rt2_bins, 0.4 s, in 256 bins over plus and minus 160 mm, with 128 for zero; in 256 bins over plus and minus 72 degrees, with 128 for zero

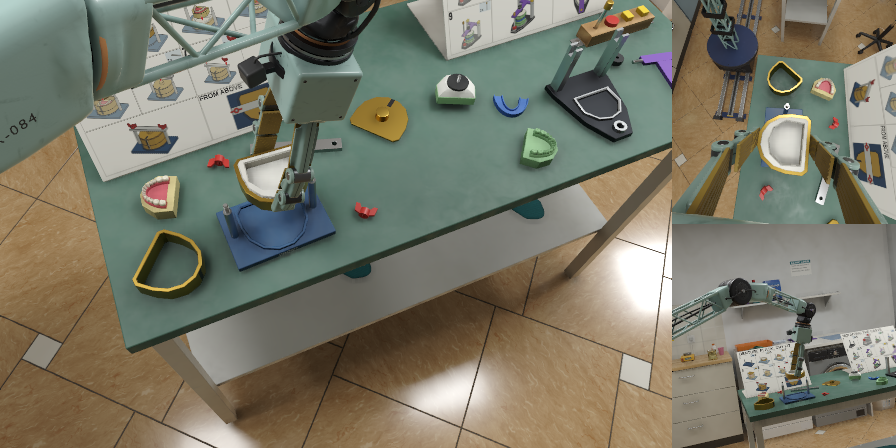R 869 525 163, -29 3 -96, 7 100 0, 94. Camera 756 63 832, 21 45 -87, 91 -41 1

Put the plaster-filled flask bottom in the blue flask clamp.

0 124 128 128 128 127 134 134
